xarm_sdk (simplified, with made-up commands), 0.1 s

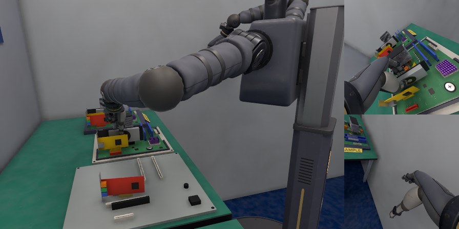R 460 -353 293, 0 0 -100, 100 0 0, 96, tips 15 -12 123, 21 106 124, 4 106 125, -13 107 122, -28 104 102. L 491 349 70, 9 -9 -99, -78 61 -13, 12, tips 15 -33 124, 24 -60 125, 6 -60 125, -10 -42 56, -22 -41 51. Base. Camera -202 921 388, 59 -76 -29, -80 -60 -3
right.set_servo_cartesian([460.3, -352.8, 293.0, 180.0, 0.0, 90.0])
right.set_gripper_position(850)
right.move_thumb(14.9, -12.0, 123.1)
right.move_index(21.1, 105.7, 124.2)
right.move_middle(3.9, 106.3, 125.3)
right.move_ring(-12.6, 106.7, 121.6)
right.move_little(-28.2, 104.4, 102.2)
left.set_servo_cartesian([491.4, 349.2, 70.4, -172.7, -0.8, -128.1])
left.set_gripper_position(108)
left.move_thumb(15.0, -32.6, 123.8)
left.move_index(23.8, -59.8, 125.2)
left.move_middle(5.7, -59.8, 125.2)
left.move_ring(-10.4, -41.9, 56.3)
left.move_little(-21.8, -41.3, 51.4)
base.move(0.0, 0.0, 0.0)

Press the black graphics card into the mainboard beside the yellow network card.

right.set_servo_cartesian([460.5, -352.9, 292.7, 180.0, 0.0, 90.0])
left.set_servo_cartesian([491.4, 349.0, 67.9, -172.8, -0.9, -128.1])
left.set_gripper_position(2)
left.move_thumb(17.1, -54.1, 115.8)
left.move_index(22.0, -48.9, 121.1)
left.move_middle(5.5, -49.4, 120.2)
left.move_ring(-10.6, -42.1, 56.1)
left.move_little(-21.2, -40.9, 51.7)
